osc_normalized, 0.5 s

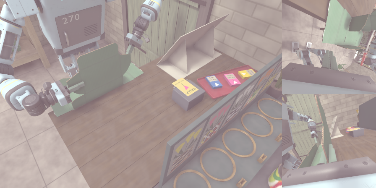R 435 -189 146, 0 100 0, 100 0 -2, 2. L 260 188 46, 14 -67 -73, 0 -74 68, 0. Base. Camera 1097 -353 736, -54 42 -73, 61 79 0

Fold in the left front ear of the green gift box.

[0.000, 0.000, 0.000, 0.000, 0.000, 0.000, 1.00, -0.014, -0.564, -0.028, -0.061, 0.146, -0.154, 0.91, 0.000, 0.000, 0.000]
